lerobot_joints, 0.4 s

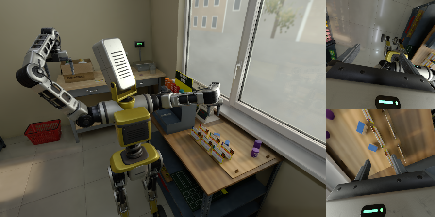R joints 70 140 -85 98 -80 90 153, 7 -622 228, -18 7 -98, 27 96 2, 59. L joints 8 146 26 86 -28 115 -159, 271 298 584, 0 0 -100, 0 -100 0, 110. Torso joints 467. Base. Camera -838 175 874, 80 -37 -48, -42 -91 0
{"right_j1.pos": 69.7, "right_j2.pos": 140.1, "right_j3.pos": -84.8, "right_j4.pos": 97.8, "right_j5.pos": -79.7, "right_j6.pos": 90.4, "right_j7.pos": 152.9, "right_grip.pos": 54, "left_j1.pos": 8.1, "left_j2.pos": 146.3, "left_j3.pos": 26.2, "left_j4.pos": 85.7, "left_j5.pos": -28.5, "left_j6.pos": 115.4, "left_j7.pos": -159.0, "left_grip.pos": 100, "t1.pos": 467.1, "forward.pos": 0.0, "left.pos": 0.0, "turn_left.pos": 0.0}

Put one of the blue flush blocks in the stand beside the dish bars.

{"right_j1.pos": 76.4, "right_j2.pos": 130.3, "right_j3.pos": -104.1, "right_j4.pos": 79.6, "right_j5.pos": -77.8, "right_j6.pos": 80.6, "right_j7.pos": 170.7, "right_grip.pos": 54, "left_j1.pos": 8.0, "left_j2.pos": 146.3, "left_j3.pos": 26.2, "left_j4.pos": 85.5, "left_j5.pos": -28.5, "left_j6.pos": 115.5, "left_j7.pos": -159.0, "left_grip.pos": 100, "t1.pos": 466.4, "forward.pos": 0.0, "left.pos": 0.0, "turn_left.pos": 0.0}
